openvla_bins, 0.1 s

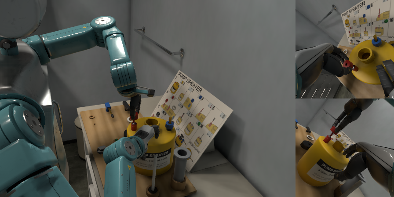R 4 163 827, 22 55 81, 44 -79 42, 70, tips 15 4 124, 24 89 125, 7 89 126. L -51 55 881, -5 88 47, -13 46 -88, 22, tips 15 -29 124, 24 -66 125, 6 -66 125. Base. Camera 696, 5 -88 -47

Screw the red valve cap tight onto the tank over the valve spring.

131 128 131 128 128 128 185 128 128 128 128 128 128 128 128 128 128 130 129 128 128 128 21 128 128 128 128 128 128 128 128 128 128 128 128
